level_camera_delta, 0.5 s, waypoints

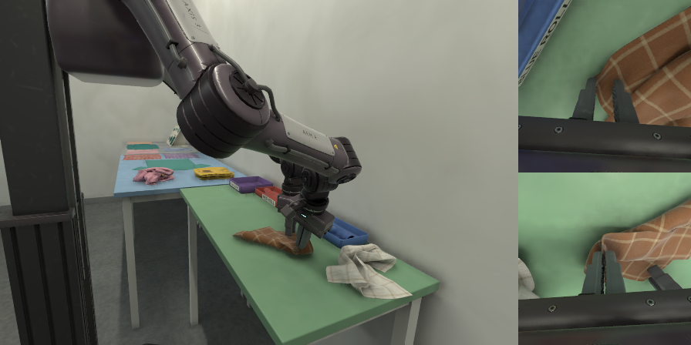R 123 323 648, -9 94 34, -70 -30 65, 2. L 112 351 787, 0 100 0, -50 0 -87, 19. Base. Camera 365, 1 21 98, 100 -3 0

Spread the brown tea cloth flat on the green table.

R500500500500500500498 L499502500500500500496 B500500500
